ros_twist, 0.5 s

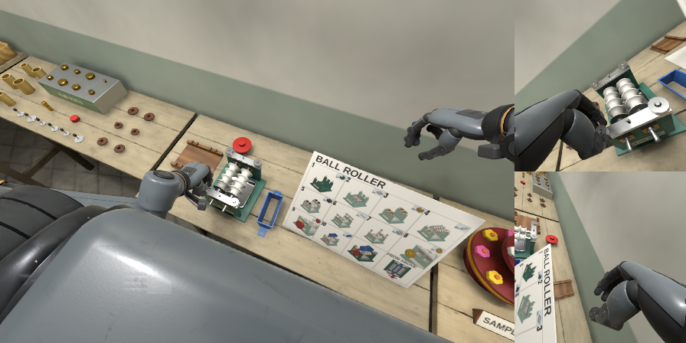R 522 -216 1149, 0 -1 -100, 78 62 0, 21, tips 17 28 123, 25 66 125, 6 65 125, -13 40 67. L 321 286 943, 1 1 -100, -99 -10 -1, 17, tips 20 -28 123, 25 -60 125, 6 -62 124, -13 -42 57. Base. Head 22 60. Camera 112 24 1549, 46 18 -87, 37 -93 0

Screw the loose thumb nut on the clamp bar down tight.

right_twist: {linear: {x: 0.000, y: 0.000, z: 0.000}, angular: {x: 0.00, y: 0.00, z: 0.00}}
right_gripper: {position: 0.021}
right_thumb: {thumb_x: 0.000, thumb_y: 0.000, thumb_z: 0.000}
right_index: {index_x: 0.000, index_y: 0.000, index_z: 0.000}
right_middle: {middle_x: 0.000, middle_y: 0.000, middle_z: 0.000}
right_ring: {ring_x: 0.000, ring_y: 0.000, ring_z: 0.000}
left_twist: {linear: {x: 0.000, y: -0.001, z: 0.000}, angular: {x: 0.00, y: 0.00, z: -0.21}}
left_gripper: {position: 0.002}
left_thumb: {thumb_x: -0.004, thumb_y: 0.000, thumb_z: 0.000}
left_index: {index_x: 0.000, index_y: 0.002, index_z: -0.001}
left_middle: {middle_x: 0.000, middle_y: 0.000, middle_z: 0.000}
left_ring: {ring_x: 0.000, ring_y: -0.003, ring_z: -0.002}
cmd_vel: {linear: {x: 0.000, y: 0.000}, angular: {z: 0.000}}
head: {pan: 0.00, tilt: 0.00}
